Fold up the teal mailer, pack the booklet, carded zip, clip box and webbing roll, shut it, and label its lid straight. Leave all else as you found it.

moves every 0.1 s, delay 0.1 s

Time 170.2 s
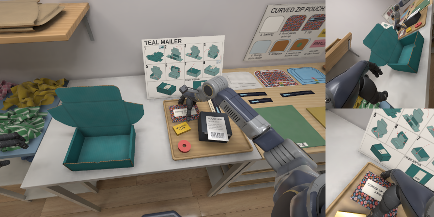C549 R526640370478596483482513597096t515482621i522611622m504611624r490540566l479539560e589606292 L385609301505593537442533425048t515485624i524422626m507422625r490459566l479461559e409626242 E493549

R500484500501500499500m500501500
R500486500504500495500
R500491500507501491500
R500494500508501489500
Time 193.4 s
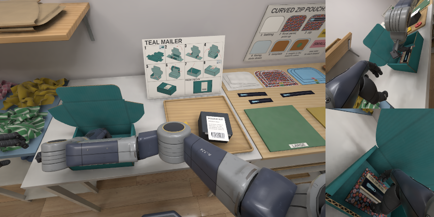C549 R440642321526597504492498600070t514506624i524590625m506593625r490540565l478539558e507593301 L385609301505593537442533425048t515485624i524422626m507422625r490459566l479461559e410626242 E493549

R501500499t501510500i499496501m500499500r501500500l501500501
Rt501516499i499494501m500497500r500500497l501501498
Rt502519498i499491500m500494499l501500497
Rt502511499i500493500m500496500l501500497
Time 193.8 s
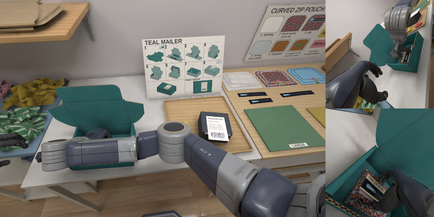C549 R440642322526597504492498600056t514517624i523588626m506589625r490541564l479540557e507593301 L385609301505593537442533425048t515485624i524422626m507422625r490459566l479461559e410626243 E493549

Rt501500500i500497500m500501500r500500497l500500498
Rt500501500i500493499m500496500l500500498
Rt500499500m500497500r500500497l500500498
R501491499t500499501i500495500m500498500r500501498l500501498e498493503
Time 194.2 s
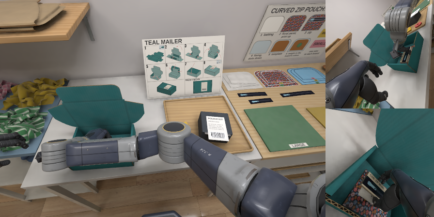C549 R440642322526597504492498600048t515521624i523584625m506585625r490540560l479539555e507593301 L385609301505593537442533425048t515485624i524422626m507422625r490459566l479461559e410626243 E493549

R501470498t501499500i500497500l500501499
R502453497t500497500i500500501m500502500r500501501l500500501
R502449497r500500503l500499503
R512459498500500501500r500499504l501499504
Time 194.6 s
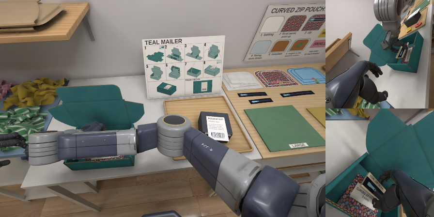C549 R440627321525597504492498600051t515518624i524582626m506585625r490541560l478540554e507588303 L385609301505593537442533425048t515485624i524422626m507422625r490459566l479461559e410626242 E493549

R534478500499498504500t500493500i500501499m500498500r500499506l501499505e530502520
R553492502499496506500t500490500i500504499m500501500e553515525
R560497503498495506500r500500502l500500502e561520520
R561498503498495506500r500500501e563521513
